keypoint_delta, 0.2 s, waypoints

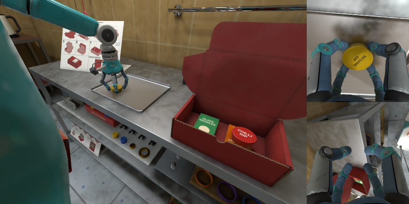R 419 134 -119, 18 86 48, -98 18 5, 36, tips 0 -24 123, 24 0 123, 0 25 123, -24 0 123. L -168 271 515, 1 100 1, -97 1 -26, 49, tips 0 31 123, 32 0 124, 0 -32 124, -31 0 123. Base. Head 49 34. Camera 1055, 0 57 83, 100 0 0

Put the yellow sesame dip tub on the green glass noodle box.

R500500500504499500496501500t500500500i499500500m500500500r500500500 L500500500515499503486499495t500495497i491500496m500509496r508500496 B500500500 E499500
